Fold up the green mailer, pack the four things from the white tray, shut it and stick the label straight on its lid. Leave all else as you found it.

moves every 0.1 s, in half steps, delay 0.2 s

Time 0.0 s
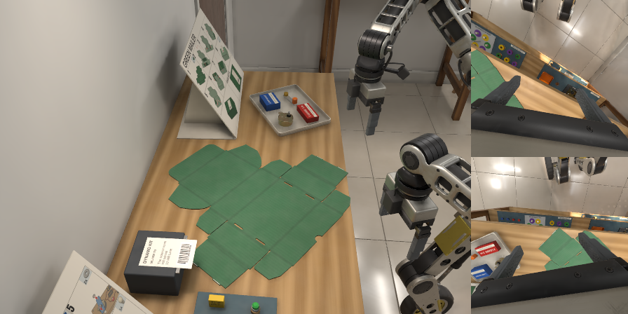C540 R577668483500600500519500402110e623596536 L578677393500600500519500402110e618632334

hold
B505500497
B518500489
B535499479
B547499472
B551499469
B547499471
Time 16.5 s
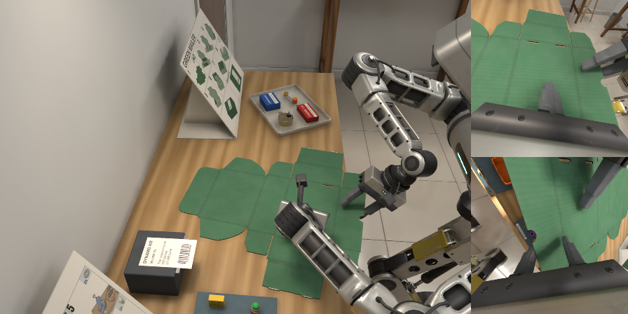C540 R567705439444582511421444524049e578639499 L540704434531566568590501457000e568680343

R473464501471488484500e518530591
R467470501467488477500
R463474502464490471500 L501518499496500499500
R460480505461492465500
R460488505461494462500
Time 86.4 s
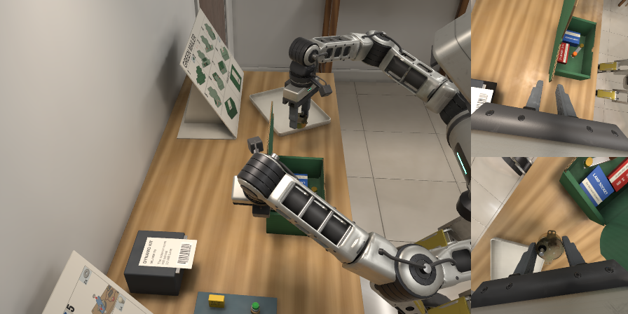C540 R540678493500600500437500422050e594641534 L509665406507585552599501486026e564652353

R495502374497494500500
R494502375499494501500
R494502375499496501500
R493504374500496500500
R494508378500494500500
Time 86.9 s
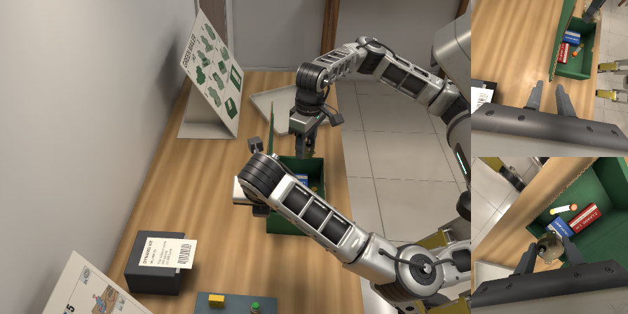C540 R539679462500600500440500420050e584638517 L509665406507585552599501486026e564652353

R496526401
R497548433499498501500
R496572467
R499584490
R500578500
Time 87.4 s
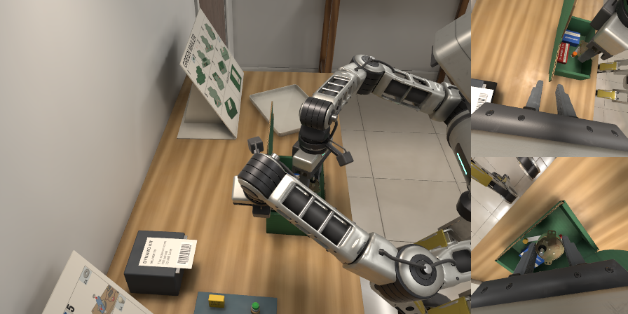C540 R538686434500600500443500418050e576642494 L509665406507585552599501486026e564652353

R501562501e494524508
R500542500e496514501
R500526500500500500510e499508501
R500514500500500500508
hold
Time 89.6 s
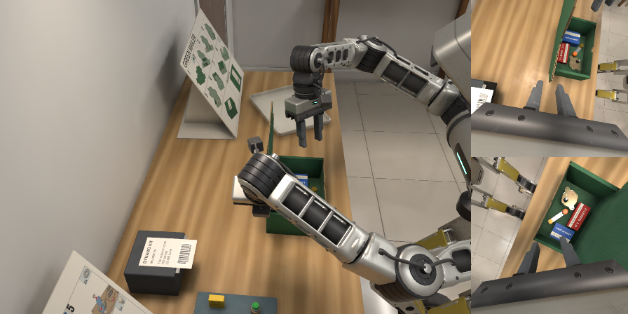C540 R542669468510597480413499450041e586639522 L509665406507585552599501486026e564652353

R452470583475552494494
R444476563473556495500
R438484545473554495497
R433506520479544498500
R435524496486532500500
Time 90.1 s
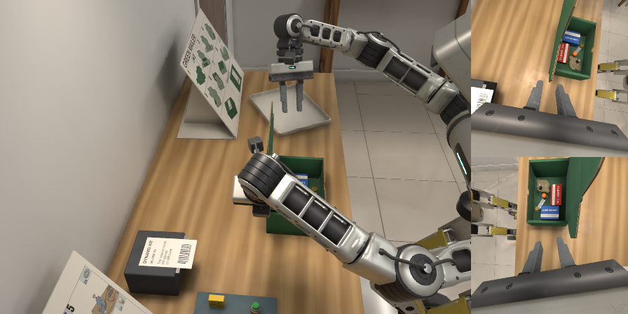C540 R529662491500588453400500499026e593642534 L509665406507585552599501486026e564652353

R458522488493516501500
R483508494499506501500
hold
hold
R499516490500498500500 L501516510501498499500
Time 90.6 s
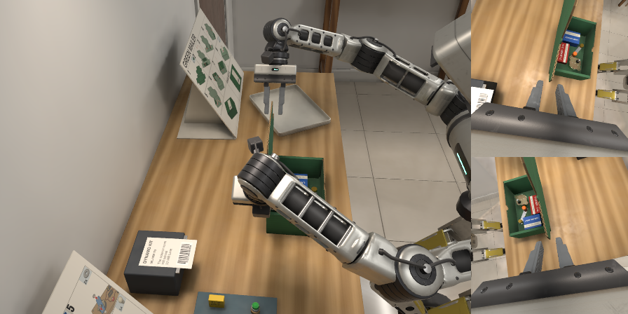C540 R520665491493585447401500514026e590644531 L509665406507585552599501486026e564652353

R498530480500496500500 L505532520501496499497
R495540474 L504542524
R498538474500498500488 L504538524500498500490
R499530482 L502528517
R499516490500500500486 L501516510500500500486
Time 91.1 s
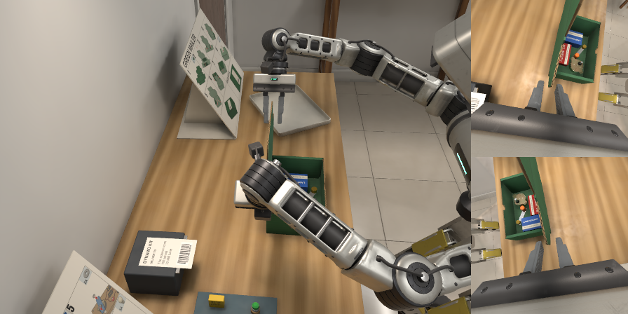C540 R519672486494585447401500512014e589648531 L509672411506585553599500488014e563657351

R500506497
R501504499500504500500e506494506 L501504504500498500500
R507504496500518500500 L506504503500482500500
R514504495500536500500 L514504503500464500500
R521504491500554500500 L521504505500446500500
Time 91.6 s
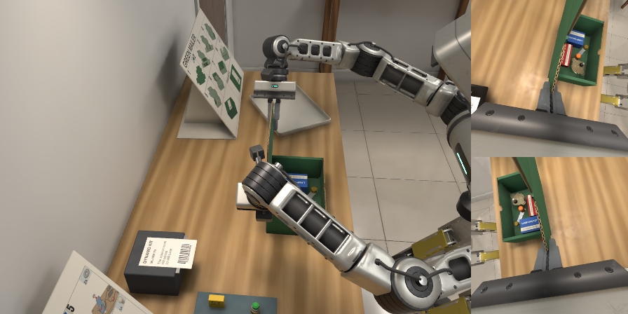C540 R520674485491585448402500518002e591648534 L510674412503585553600500493002e564658349

R524504488500564500500 L527504508500436500500
R524504482500572500500 L528504512500428500500
R523502478500576497500 L528504515500426497500
R520502475500576497500 L527502519500426497500
R518502472501574499500 L524502522500426500500
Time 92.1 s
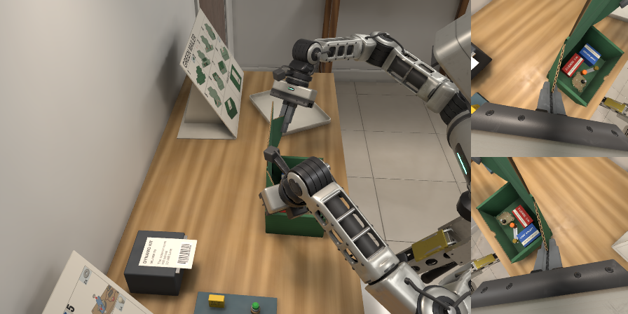C540 R526674482462584462428500569002e603645544 L517674413473585546587500549002e571659337

R515504472500572500500e496452476 L521504524500426503500
R510504471500572503500 L516504526501430504500
R506508472498568510500 L512508527504434510500
R502512473500562517500 L508512526507438519500e482476542
R500516477498552524500 L505514523509448524500e484488538
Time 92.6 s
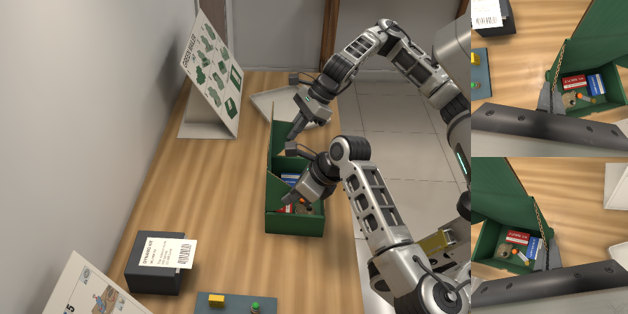C540 R530675474443582493486499599002e602633538 L522675419447582521539501592002e568653342

R498518483498542530500 L501518518511458528500e485500531
R495522489499528534500 L498522513509472533500
R494524494501516535500 L497524506509486536500
R494526500504506535500 L496524501506494535500
R493526501505502534500 L493524501504498535500
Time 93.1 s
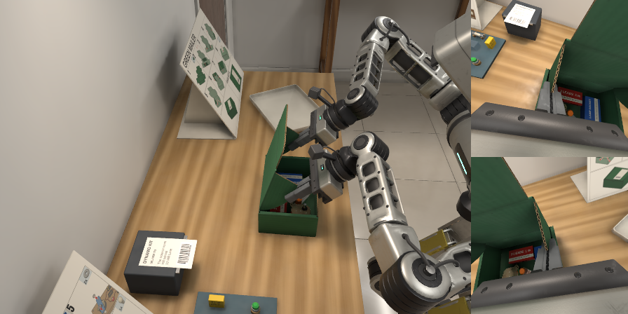C540 R529678471425565513518502598002e597629530 L523678423424565507508498600002e565653348

R491526503505500531500 L492524500504502533500
R493522501505498528500e482518493 L493522498502504528500
R494518503505496520500e487512493 L493516498501502521500
R494514503504496513500 L494512500500502514500
L497508500498502507500
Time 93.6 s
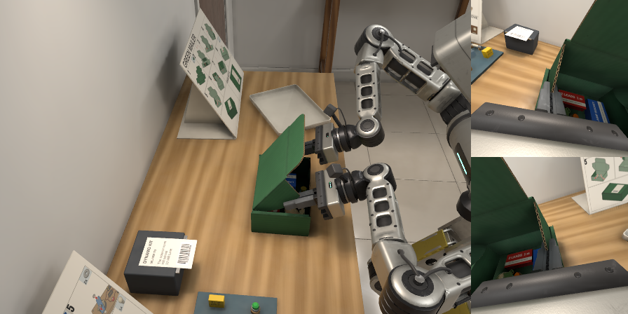C540 R528684471409538515517503598002e592634528 L522684423408539510509497600002e565660347

hold
R497504500499500499500
L499502501500500500500
hold
hold
R499504501500500497512
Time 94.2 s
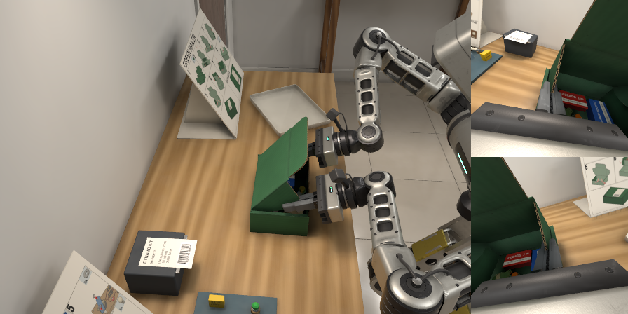C540 R528685471407533515516502599002e591636527 L521685423407534510510498599002e565662346

hold
hold
hold
R503498500
R520492500
R540484501
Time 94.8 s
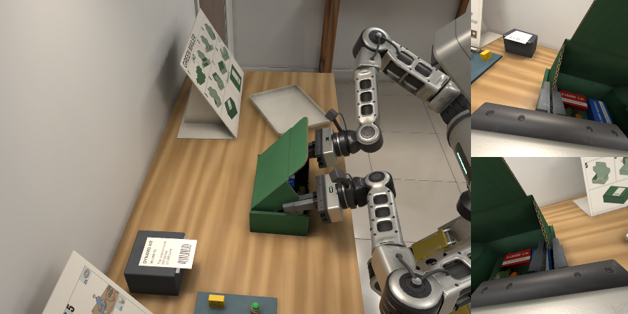C540 R528685471407534515516502599014e591636527 L521685423407534510510498599002e565662346

R554480501
R555476502500496497507e525478515
R541462514502478487500e572474561
R524446527505458476508e625486604
R514440529505448470500e639504605
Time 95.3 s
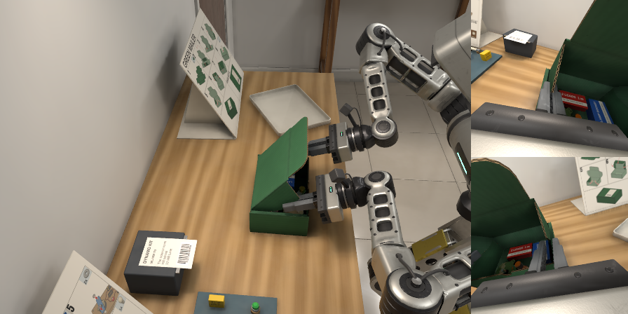C540 R538681471407535513515502599020e594633530 L521685423407534511510498599002e565662346

R507440521503446472512e619514574
R498442510506446475500
R491444503509446478514
R483446494513446479500
R475448488516446479500
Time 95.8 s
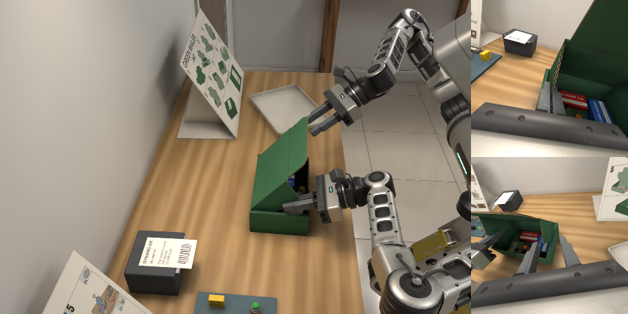C540 R541665477422558474468499595053e625633551 L521685423407534511510498599002e565662346

R471450481519444479514
R469450477517440478500
R467454468517440481510
R463462458519440482500
R455478435519442488500
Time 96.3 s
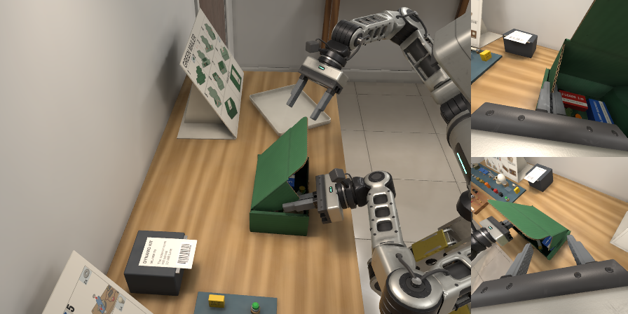C540 R534651473455575452425498566078e610629541 L521685423407534510510498599002e565662346

R445496411519444493500
R445510403518452499500
R454514414517460500500
R480516442510474502500
R510522471504490501500
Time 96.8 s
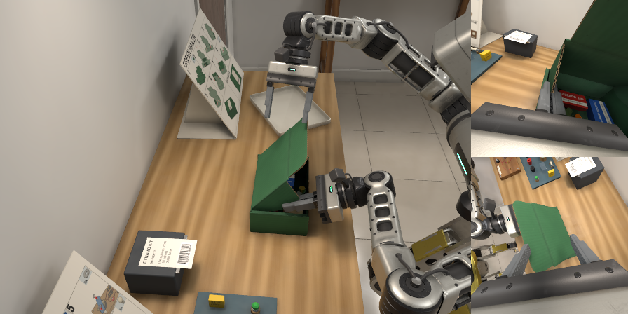C540 R522648453487587452403497522078e586627509 L521685423407534510510498599002e565662346

R530530494e513498540
R535538499e517500550
R530548499e510508543
R521556499e505516534
R507558502e498518521
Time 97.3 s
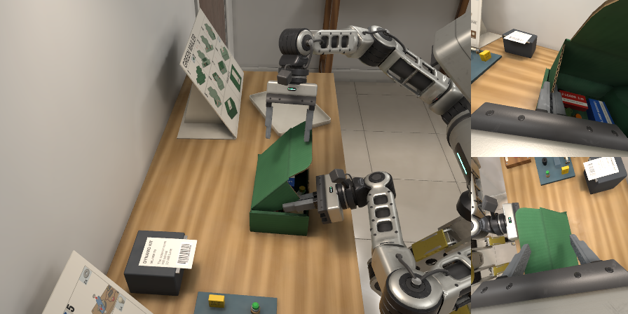C540 R526655447490588454401496515078e588628514 L521685424406533511511498599002e565662346

R494556503e493520510
R484548504e489520503
R477544505e486520497
R474534505500500500492e487516493
R479528504 L499500499
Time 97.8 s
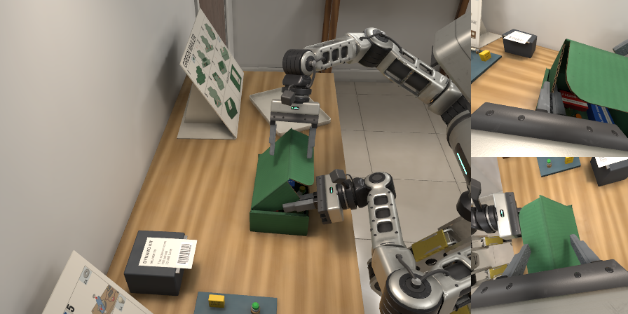C540 R526668447490588453401497514078e586633516 L521685424406533511511498599002e565662346

R489516503501500504486
R503510500503500506500
R508504500503500506492
hold
R503502500500500500497
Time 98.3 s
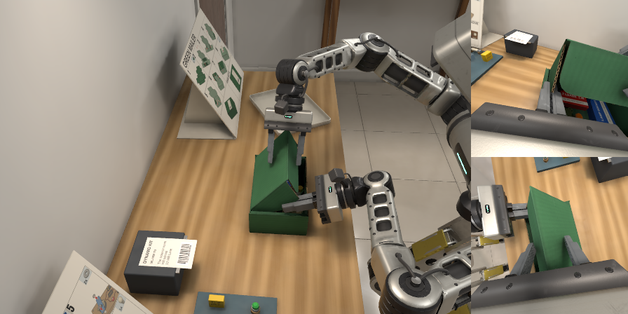C540 R523672447489588454401495514051e586634517 L521685423406534510510499599002e565662346

hold
hold
hold
L499500499500500500512
hold
hold
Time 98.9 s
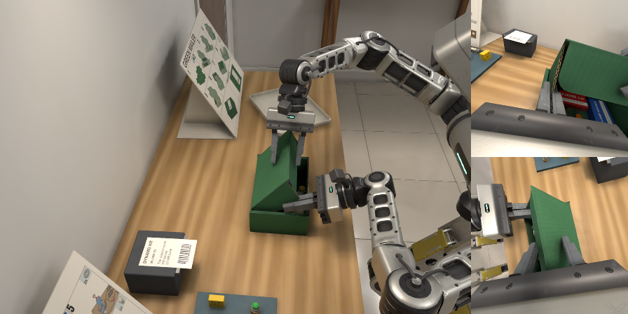C540 R524672447488588454401494514049e586634517 L521685423407534511511498599002e565662346

hold
L511496497
L528490492
L546482487
L555480486e504476499
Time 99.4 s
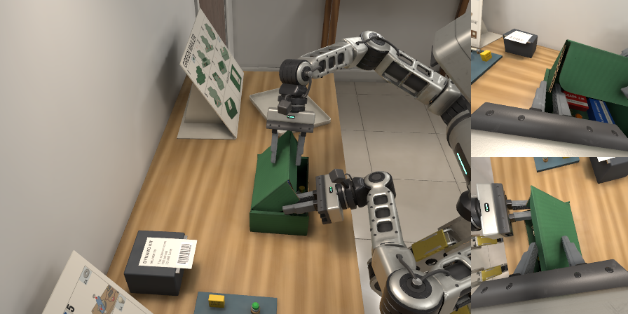C540 R524672447488588454401494514049e586634517 L523685423407534511511498599014e565661345

R503506500501500504500 L535472470492504500506e519458473
R507510499503500511500 L490458443474512502500
R511520497504502521500 L462462429457520508509
R517530498505502534500 L456482434447522512500
R517532498505500537500 L460498453450520515511
